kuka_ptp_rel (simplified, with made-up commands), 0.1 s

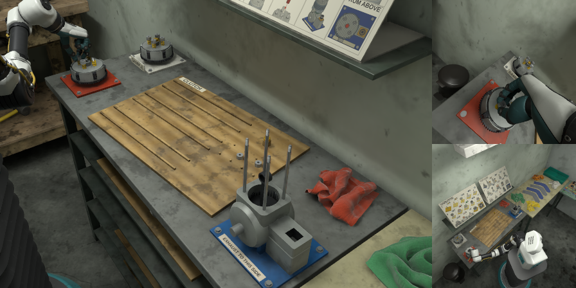R joints 21 4 87 -25 -85 51, 519 -341 96, 1 0 -100, 57 -82 1, 6, tips 12 36 124, 24 54 125, 5 60 125, -10 42 56, -22 42 51. Torso joints 449. Base. Camera -883 -508 759, 77 -17 -61, -21 -98 0

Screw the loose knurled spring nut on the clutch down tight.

PTP_REL {A1 1.42, A2 -0.69, A3 -2.21, A4 -2.17, A5 -2.01, A6 4.53}
GRIP(0.0)
